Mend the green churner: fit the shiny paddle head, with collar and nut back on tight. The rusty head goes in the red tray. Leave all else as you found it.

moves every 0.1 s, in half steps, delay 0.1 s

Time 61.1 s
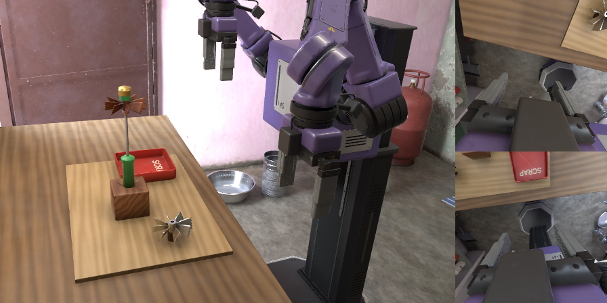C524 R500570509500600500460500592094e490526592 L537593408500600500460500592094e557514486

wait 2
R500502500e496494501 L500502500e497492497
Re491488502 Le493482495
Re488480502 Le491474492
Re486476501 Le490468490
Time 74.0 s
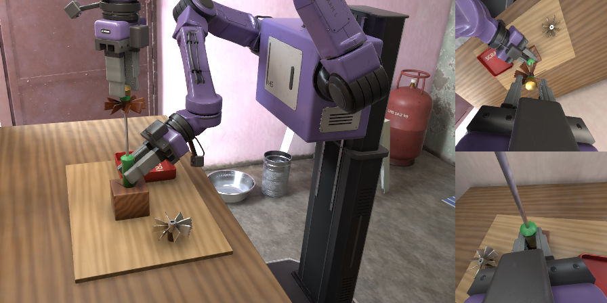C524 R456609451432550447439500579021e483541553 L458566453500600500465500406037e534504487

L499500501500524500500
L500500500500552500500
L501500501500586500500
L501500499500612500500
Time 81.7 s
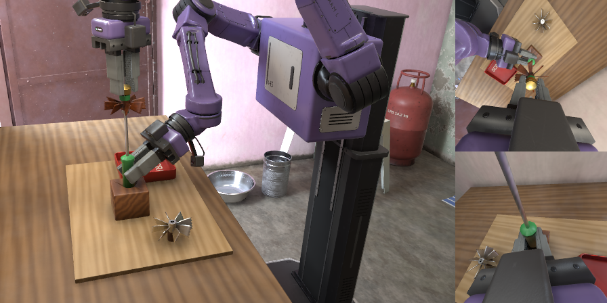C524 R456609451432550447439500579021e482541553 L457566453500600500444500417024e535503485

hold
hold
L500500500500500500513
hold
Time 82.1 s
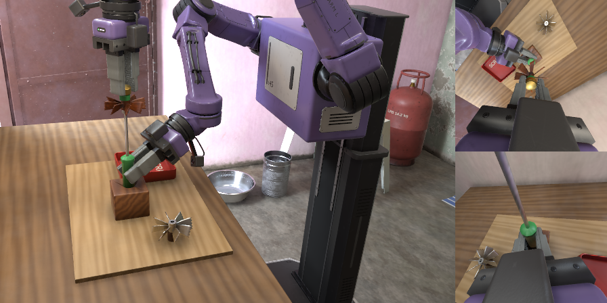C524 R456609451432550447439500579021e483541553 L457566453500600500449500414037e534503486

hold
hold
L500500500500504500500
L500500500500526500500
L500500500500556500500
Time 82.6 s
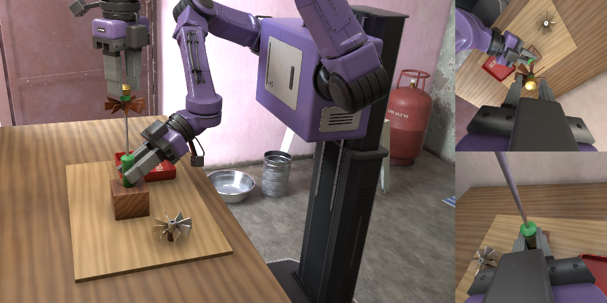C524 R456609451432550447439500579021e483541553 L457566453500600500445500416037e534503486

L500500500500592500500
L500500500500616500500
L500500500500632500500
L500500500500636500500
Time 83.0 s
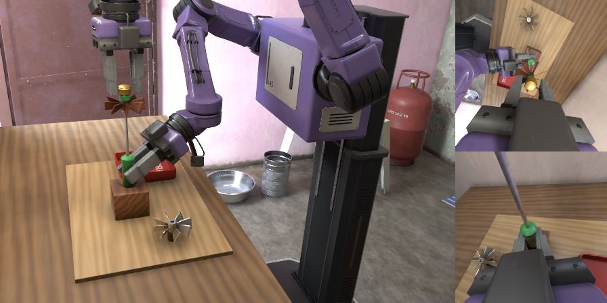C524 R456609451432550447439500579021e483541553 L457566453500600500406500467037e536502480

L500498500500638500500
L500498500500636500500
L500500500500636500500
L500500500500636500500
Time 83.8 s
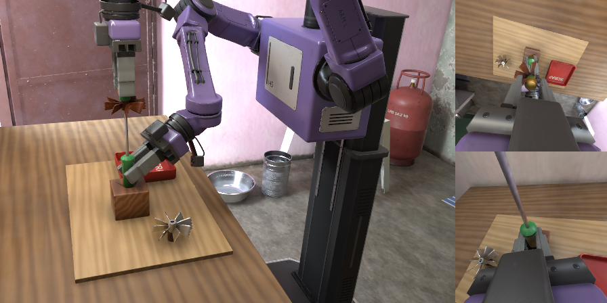C524 R456609451432550447439500579021e483541553 L457566453500600500482500598037e541503462

L500500500500636500500
L500500500500636500500e501526441
L500500500500636500500
L500500500500636500500
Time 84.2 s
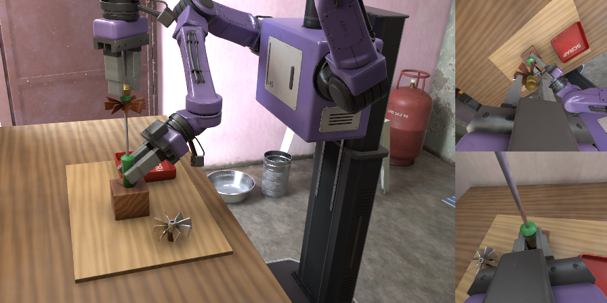C524 R456609451432550447439500579021e483541553 L458566453500600500563500578037e541507451

L500500500500636500500
L500500500500638500500
L500500500500638500500e495536452
L500500500500636500500
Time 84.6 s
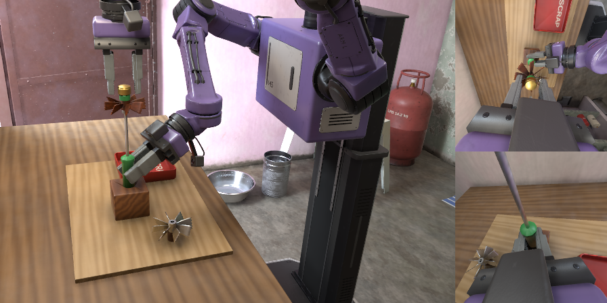C524 R456609451432550447439500579021e483541553 L458566453500600500600500503037e541512443

L500500500500636500500
L501500501500636500500
L500500503500638500500e489542466
L500500503500636500500
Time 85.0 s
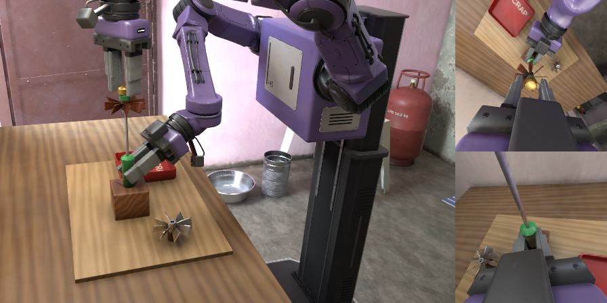C524 R456609451432550447439500579021e483541553 L458565453500600500568500426037e539519436

L500500500500636500500
L500500500500636500500
L500500500500638500500
L500500500500634500500e485542478
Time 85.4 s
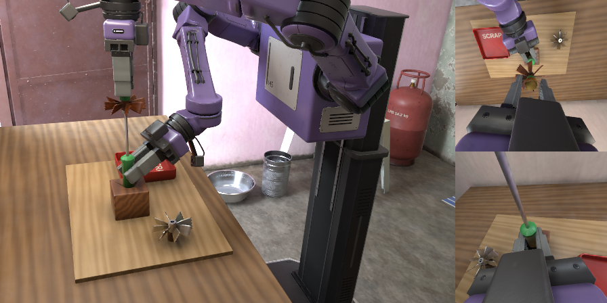C524 R456609451432550447439500579021e483541553 L458565453500600500488500401037e537526432

L500500500501618499500
L500502500501594499500
L500500500500558500500
hold
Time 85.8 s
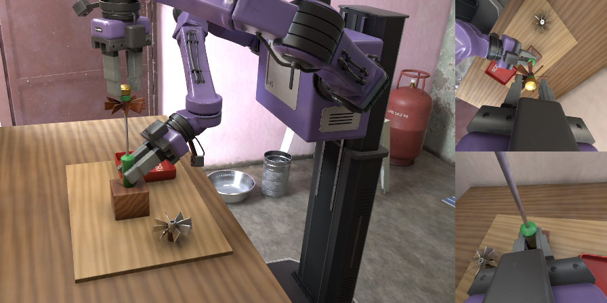C524 R456609451432550447439500579021e483541553 L458566453500600500435500424037e535531429

L501500501500506500500
hold
hold
L500500500500500500463
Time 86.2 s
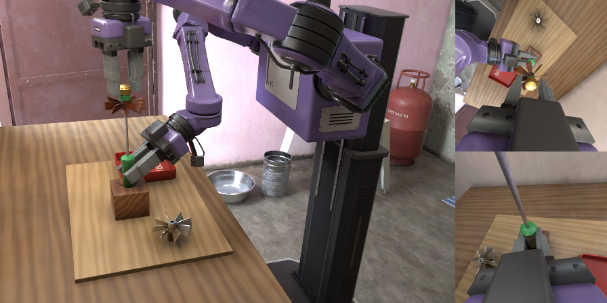C524 R456609451432550447439500579021e483541553 L458566453500600500430500428037e535532429

hold
hold
hold
L499500501500494500500
L499500501500474500500
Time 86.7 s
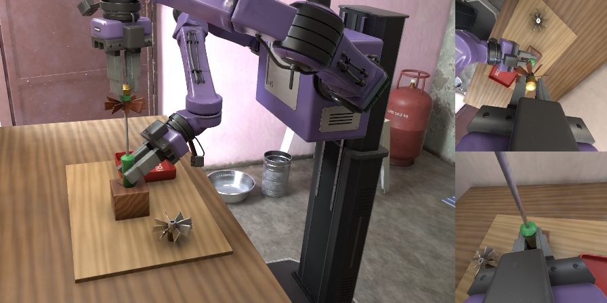C524 R456609451432550447439500579021e483541553 L458566453500600500430500428024e535532429

L499500501500446500500
L499500501500410500500
L500500500500384500500e511470514
L500500500500368500500
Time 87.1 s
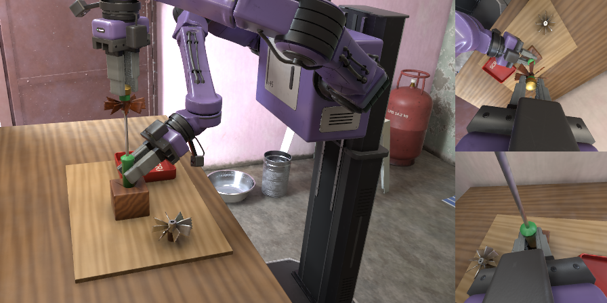C524 R456609451432550447439500579021e482541553 L458566453500600500454500411024e536529430

L500500500500364500500
L500500500500362500500
L500500500500362500500e511462526
L500500500499364499500
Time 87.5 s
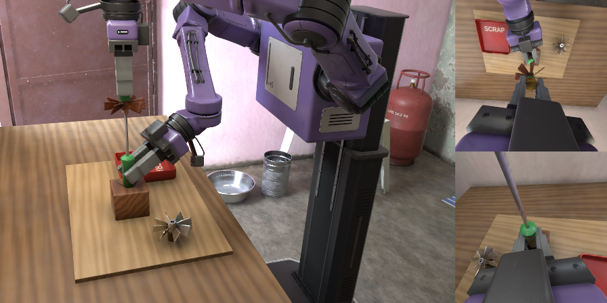C524 R456609451432550447439500579021e483541553 L458566453500600500545500411024e539520435

L499500499499364499500
L499500499499364499500e506462536
L500500500499362499500
L500500500499364499500
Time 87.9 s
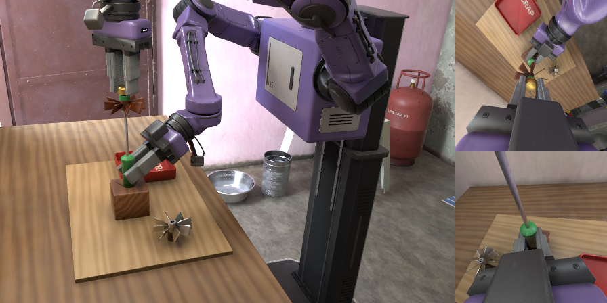C524 R456609451432550447439500579021e483541553 L457566453500600501594500465024e540515440

L500500500499364499500
L500500500499364499500e502470545
L500500500499364499500
L500500500499364499500
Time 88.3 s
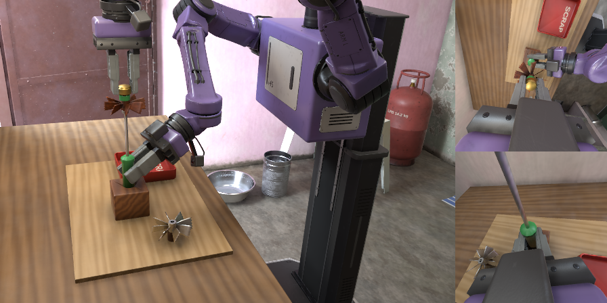C524 R456609451432550447439500579021e483541553 L457566453500600500582500557024e541508449

L500500500500362500500
L500500500500362500500
L500500500500364500500
L500500500500364500500
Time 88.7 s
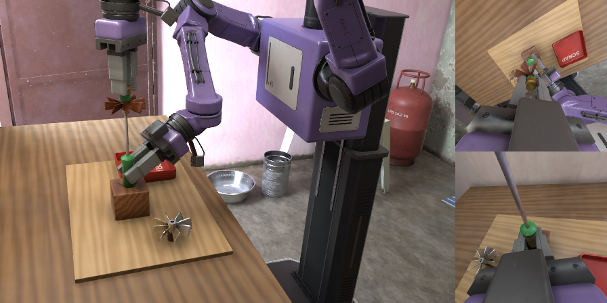C524 R456609451432550447439500579021e483541553 L457566453500600500510500600024e541503460

L500500500500364500500e492490552
L500500500500364500500
L500500500500364500500
L500500500500364500500
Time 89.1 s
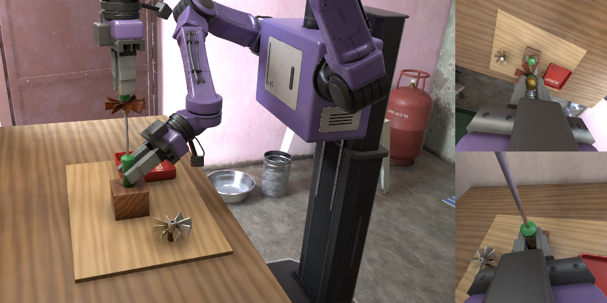C524 R456609451432550447439500579021e483541553 L458565453500600500440500580024e540502467

L500500500500362500500
L500500500500362500500
L500500500500364500500
L500500500500364500500
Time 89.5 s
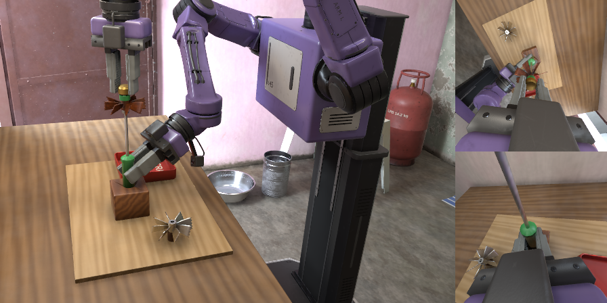C524 R456609451432550447439500579021e483541553 L458565453500600500400500495024e537502479

L499500501500366500500
L499500501500382500500
L499500501500406500500
L500500500500442500500
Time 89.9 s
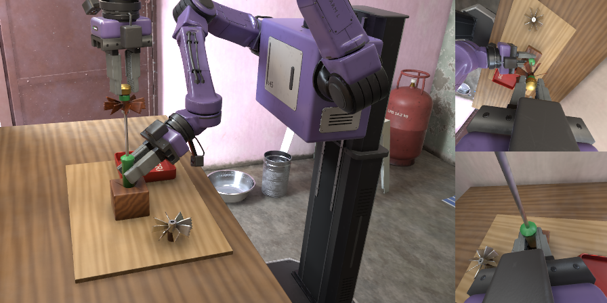C524 R456609451432550447439500579021e482541553 L457565453500600500433500426024e534504485

hold
hold
hold
L500500500500500500513
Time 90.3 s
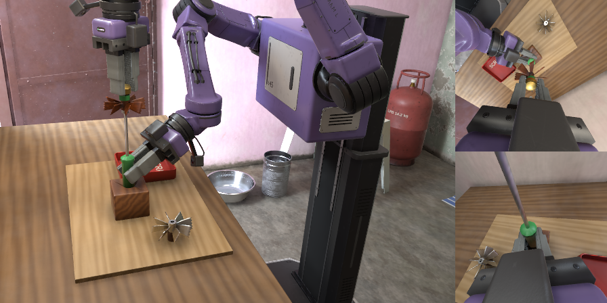C524 R456609451432550447439500579021e482541553 L458565453500600500448500415024e534504486

hold
hold
hold
L500500500500504500500
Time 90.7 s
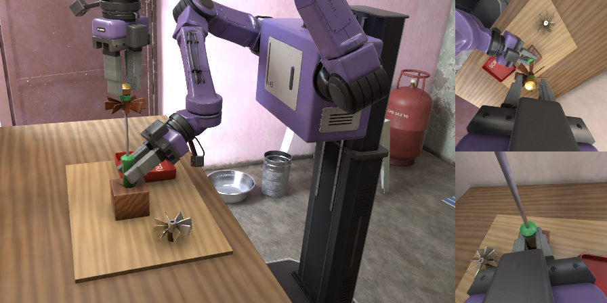C524 R456609451432550447439500579021e483541553 L458565453500600500448500415037e534504486

L500500500500526500500
L500500500500554500500
L500500500500590500500
L500498500500616500500
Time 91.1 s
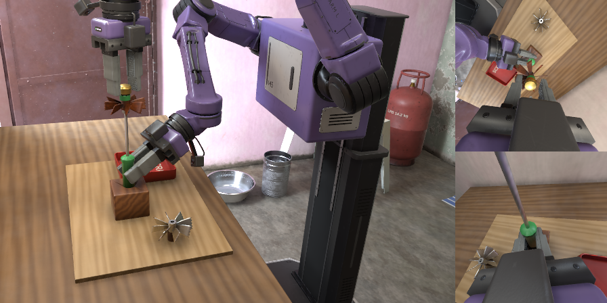C524 R456609451432550447439500579021e483541553 L458566453500600500426500433037e535503484

L500498500500632500500
L500500500500636500500
L500500500500636500500
L500500500500636500500
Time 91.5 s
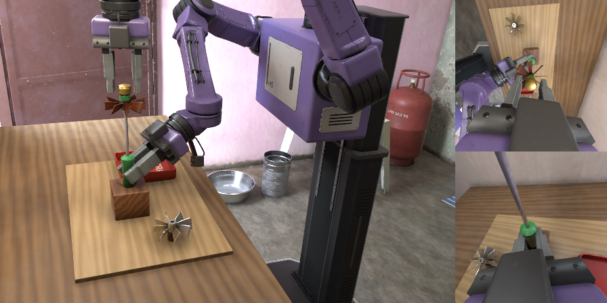C524 R456609451432550447439500579021e483541553 L458565453500600500400500500037e537502478

L500500500500636500500
L500500500500636500500
L500500500500636500500
L500500500500636500500
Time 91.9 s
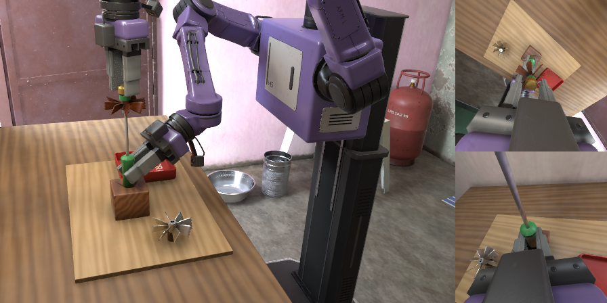C524 R456609451432550447439500579021e483541553 L457565453500600500434500575037e539502469

L501500501500636500500
L501500501500636500500
L500500500500636500500e506520439
L500500500500636500500
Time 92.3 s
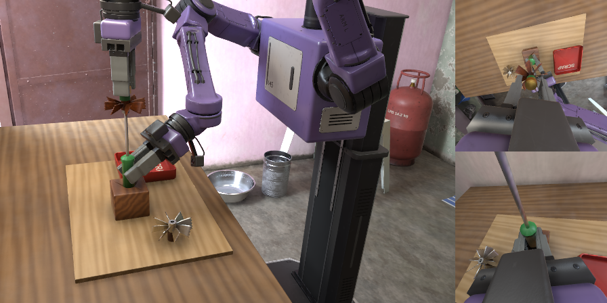C524 R456609451432550447439500579021e483541553 L458565453500600500524500597037e541504457

L500500500500636500500
L500500500500636500500
L499500501500636500500
L499500501500636500500e494534450
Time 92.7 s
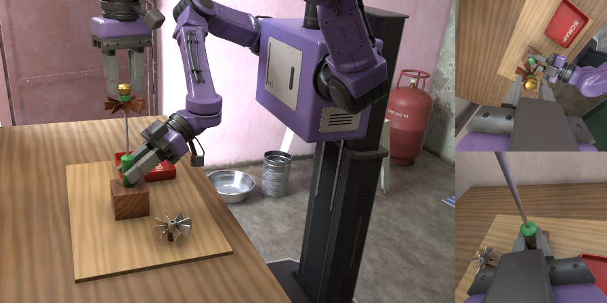C524 R456609451432550447439500579021e483541553 L458565453500600500589500545037e541509447

L500500500500636500500
L500500500500636500500
L500500500500636500500
L501500501500636500500
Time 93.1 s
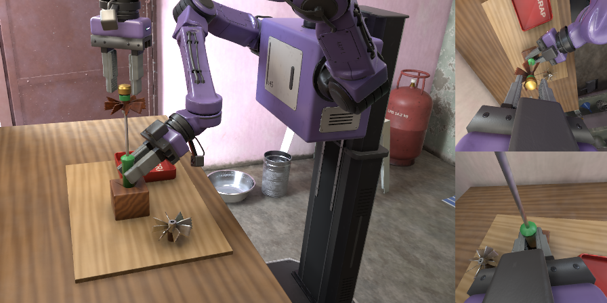C524 R456609451432550447439500579021e483541553 L457565453500600500593500462037e540515440

L501500501500636500500e491542464
L500500500500636500500
L500500500500636500500
L500500500500636500500
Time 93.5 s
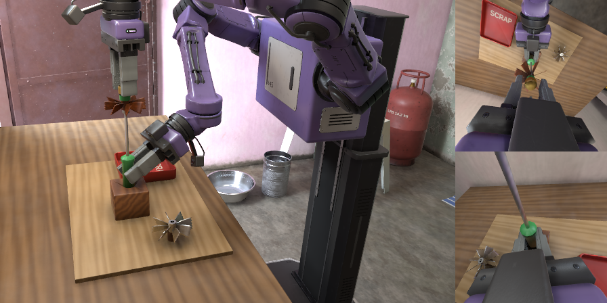C524 R456609451432550447439500579021e483541553 L457565453500600500532500405037e538523434

L501500501500636500500
L499500501500632500500e485542478
L500500500500616500500
L500502500501594499500
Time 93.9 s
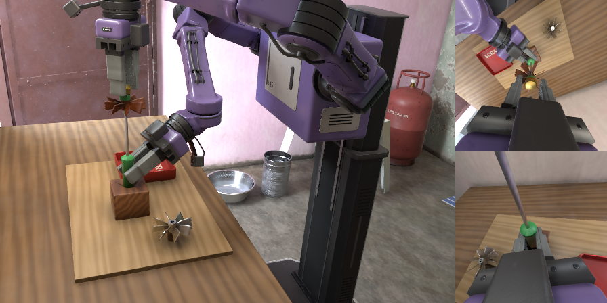C524 R456609451432550447439500579021e483541553 L457565453500600500453500412037e536530430

L500500500501558499500
hold
L499498501500506500500
hold
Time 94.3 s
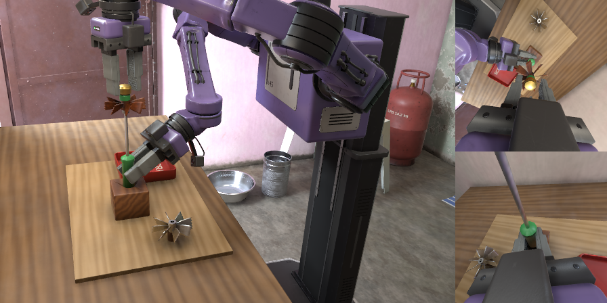C524 R456609451432550447439500579021e483541553 L457565453500600500432500427037e535531429

hold
L500502500500500500463
hold
hold
hold
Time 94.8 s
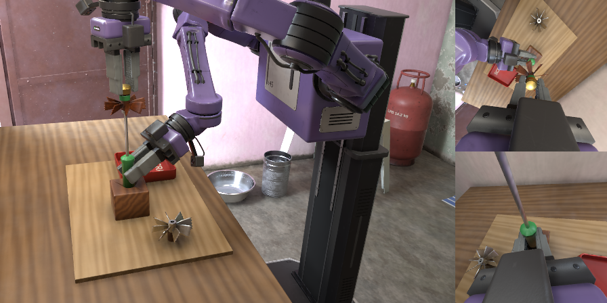C524 R456609451432550447439500579021e483541553 L457565453500600500432500427024e535532429

L500500500500494500500
L500500500500474500500
L501500501500446500500
L501500501500410500500
